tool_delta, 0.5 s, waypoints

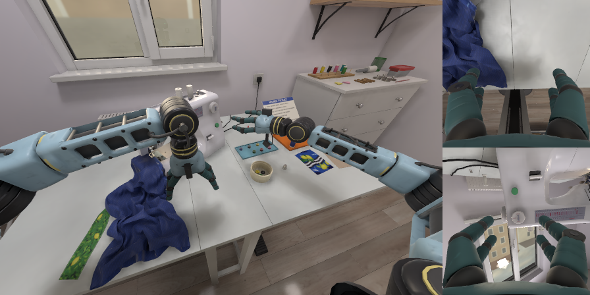R 83 288 529, -73 20 66, -68 -7 -73, 70, tips 19 -43 131, 19 43 131, -19 43 131, -19 -43 131. L -85 359 262, 0 100 0, 97 0 26, 112, tips 19 66 131, 19 -66 131, -19 -66 131, -19 66 131. Base. Head -15 39. Camera 1253, 0 63 77, 100 0 0

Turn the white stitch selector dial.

R479509566499477492500t500500500i500500500m500500500r500500500 L500500500500500500500 B500500500
